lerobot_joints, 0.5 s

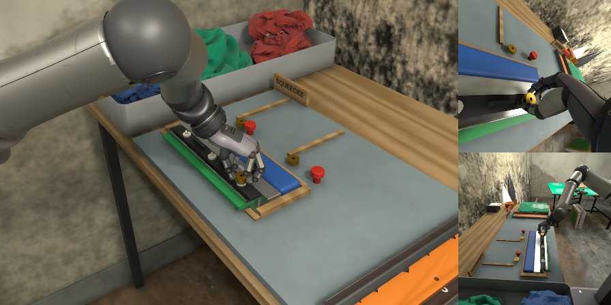R joints 126 40 34 121 -116 -69 127, 472 -191 60, 0 0 -100, 71 -70 0, 18, tips 12 24 104, 20 54 104, 5 55 104, -9 36 47. Torso joints 746. Base. Camera 85 -756 582, 44 69 -57, 83 -55 -3
{"j1.pos": 126.3, "j2.pos": 40.3, "j3.pos": 34.3, "j4.pos": 121.1, "j5.pos": -116.1, "j6.pos": -69.4, "j7.pos": 127.0, "grip.pos": 22, "thumb_x.pos": 12.0, "thumb_y.pos": 24.1, "thumb_z.pos": 103.7, "index_x.pos": 19.7, "index_y.pos": 54.1, "index_z.pos": 104.4, "middle_x.pos": 4.8, "middle_y.pos": 54.8, "middle_z.pos": 104.4, "ring_x.pos": -8.6, "ring_y.pos": 35.9, "ring_z.pos": 47.2, "t1.pos": 746.2, "forward.pos": 0.0, "left.pos": 0.0, "turn_left.pos": 0.0}

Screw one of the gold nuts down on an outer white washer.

{"j1.pos": 116.4, "j2.pos": 29.0, "j3.pos": 42.7, "j4.pos": 100.2, "j5.pos": -85.9, "j6.pos": -88.6, "j7.pos": 157.0, "grip.pos": 3, "thumb_x.pos": 16.5, "thumb_y.pos": 52.2, "thumb_z.pos": 91.6, "index_x.pos": 17.8, "index_y.pos": 42.4, "index_z.pos": 100.4, "middle_x.pos": 5.0, "middle_y.pos": 43.2, "middle_z.pos": 99.8, "ring_x.pos": -8.6, "ring_y.pos": 35.9, "ring_z.pos": 47.2, "t1.pos": 747.7, "forward.pos": -0.2, "left.pos": 0.1, "turn_left.pos": 0.0}
